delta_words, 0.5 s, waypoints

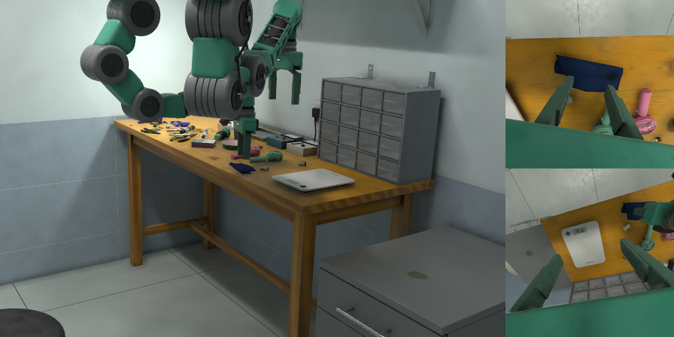R 101 241 1727, 0 100 0, -56 0 83, 104. L -17 470 1899, -1 100 0, -31 0 95, 54. Base. Camera 1254, 1 26 97, 100 -3 0

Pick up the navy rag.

R right 0 tipaway 0 L left 1 down 7 away 1 tipaway 0
